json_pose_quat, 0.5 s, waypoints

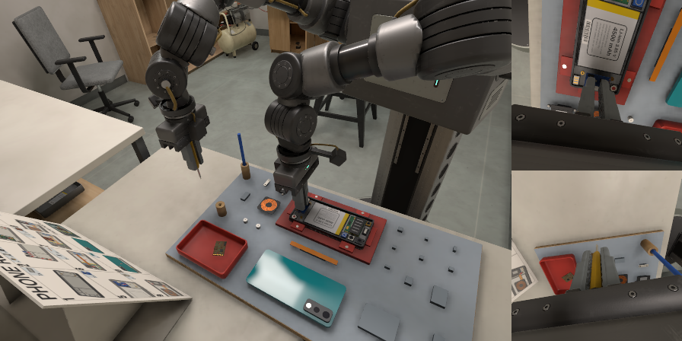R 636 -206 139, 0 0 -100, -94 -35 0, 14. L 505 -2 51, -3 10 -99, 96 27 0, 8. Camera 849 308 552, -45 -61 -65, -74 66 -10
{"right": {"position": [0.636, -0.206, 0.139], "rotation": [0.001, -0.823, 0.568, 0.002], "gripper": 0.014}, "left": {"position": [0.505, -0.002, 0.051], "rotation": [0.042, -0.604, -0.795, -0.032], "gripper": 0.008}}

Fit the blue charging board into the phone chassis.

{"right": {"position": [0.636, -0.207, 0.139], "gripper": 0.000}, "left": {"position": [0.505, -0.002, 0.043], "rotation": [0.042, -0.600, -0.798, -0.032], "gripper": 0.000}}
